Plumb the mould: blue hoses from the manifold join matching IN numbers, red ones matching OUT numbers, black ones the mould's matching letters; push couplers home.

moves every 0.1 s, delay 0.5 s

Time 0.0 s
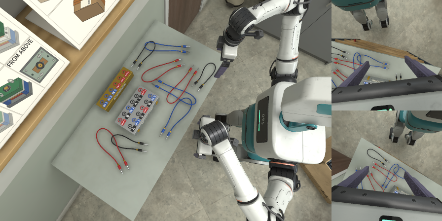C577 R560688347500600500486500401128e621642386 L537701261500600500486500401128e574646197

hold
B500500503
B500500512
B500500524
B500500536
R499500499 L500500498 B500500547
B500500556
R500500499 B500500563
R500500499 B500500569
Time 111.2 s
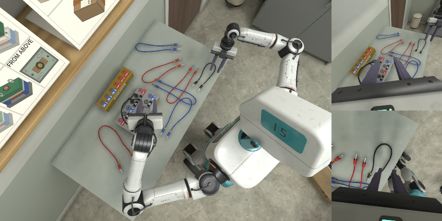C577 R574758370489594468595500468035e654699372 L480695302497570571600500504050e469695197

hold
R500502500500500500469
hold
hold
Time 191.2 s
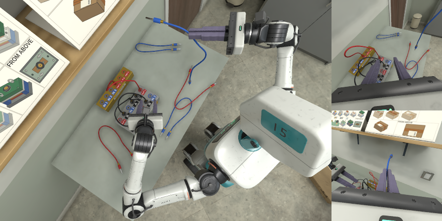C577 R520636347403521513514500599005e631672370 L480695302497570571600500505050e469693196

hold
hold
hold
hold
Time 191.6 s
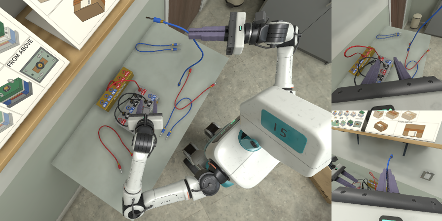C577 R520636347403521513514500599005e631672370 L480695302497570571600500505050e469693196

hold
hold
hold
hold
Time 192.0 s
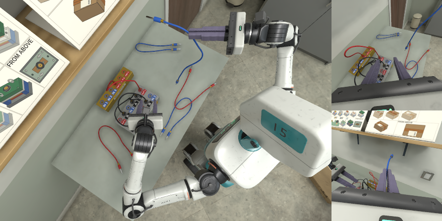C577 R520636347403521513514500599005e631672370 L480695302497570571600500505050e469693196

hold
hold
hold
hold
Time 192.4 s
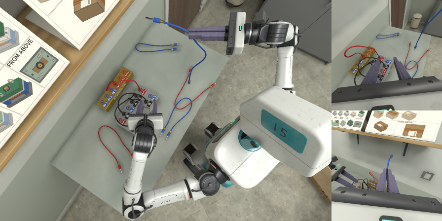C577 R520636347403521513514500599005e631672370 L480695302497570571600500505050e469693196

hold
hold
hold
hold
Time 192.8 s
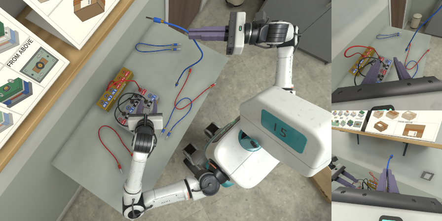C577 R520636347403521513514500599005e631672370 L480695302497570571600500505050e469693196

hold
hold
hold
hold
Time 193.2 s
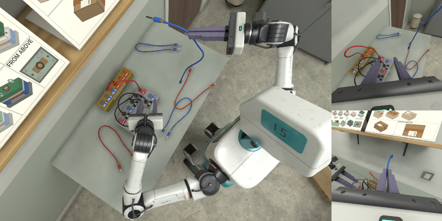C577 R520636347403521513514500599005e631672370 L480695302497570571600500505050e469693196

hold
hold
hold
hold
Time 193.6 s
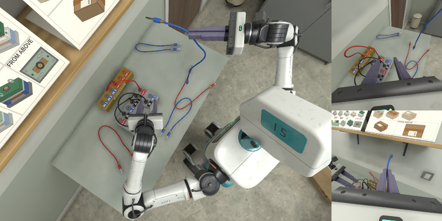C577 R520636347403521513514500599005e631672370 L480695302497570571600500505050e469693196

hold
hold
hold
hold
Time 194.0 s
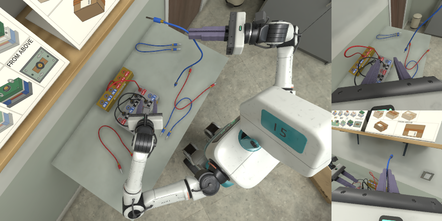C577 R520636347403521513514500599005e631672370 L480695302497570571600500505050e469693196

hold
hold
hold
hold
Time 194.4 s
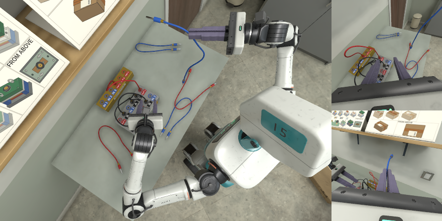C577 R520636347403521513514500599005e631672370 L480695302497570571600500505050e469693196

hold
hold
hold
hold
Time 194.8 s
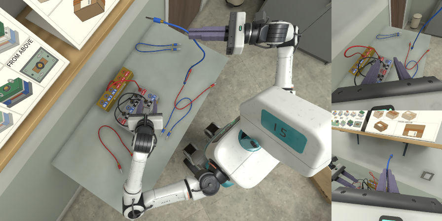C577 R520636347403521513514500599005e631672370 L480695302497570571600500505050e469693196

hold
hold
hold
hold
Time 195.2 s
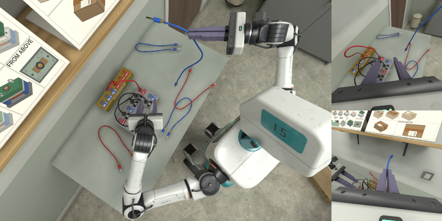C577 R520636347403521513514500599005e631672370 L480695302497570571600500505050e469693196

hold
hold
hold
hold
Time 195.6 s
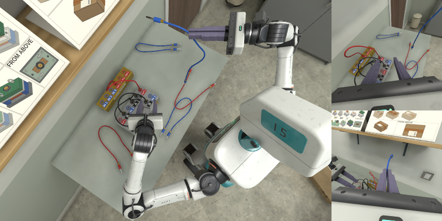C577 R520636347403521513514500599005e631672370 L480695302497570571600500505050e469693196

hold
hold
hold
hold
